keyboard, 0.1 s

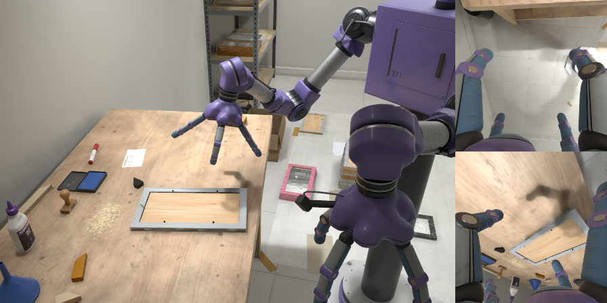R -66 716 1149, -26 96 -11, -5 -13 -99, 154, tips 0 -87 179, 146 0 158, 0 87 179, -145 0 159. L 224 565 482, 5 100 -4, -56 6 83, 195, tips 0 110 179, 110 0 179, 0 -110 179, -110 0 179. Camera 855, -2 54 84, 100 4 0

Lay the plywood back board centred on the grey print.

R> d6 r7 w16
